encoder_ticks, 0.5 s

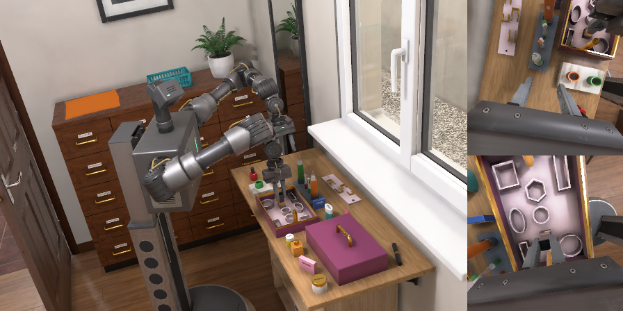R joints 111 -15 -116 92 -70 18 83, 458 26 923, 7 -19 -98, -93 -37 1, 19. L joints 113 50 -104 122 -66 10 -85, 491 245 1013, 18 -29 -94, -93 -36 -6, 50. Torso joints 706. Camera 603 -1687 2047, -16 87 -47, 98 10 -15
3309,1879,728,3098,1255,2254,2988,19,3336,2618,863,3432,1302,2158,1083,50,706

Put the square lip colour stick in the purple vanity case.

3308,1879,728,3099,1256,2253,2988,32,3336,2618,863,3433,1302,2158,1084,50,706
